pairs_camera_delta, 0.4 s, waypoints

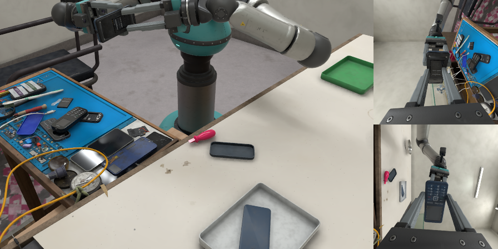R -169 -266 848, 82 23 -53, -12 -83 -54, 55. L -141 -258 823, -97 6 22, 19 74 64, 32. Camera 606, 0 -79 -61

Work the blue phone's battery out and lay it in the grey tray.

R: position x=+2 y=-3 z=-3 rotation rx=+4.0 ry=-4.2 rz=+5.3 grip=-10 | L: position x=+3 y=+6 z=-1 rotation rx=+16.2 ry=+0.2 rz=+0.5 grip=-10
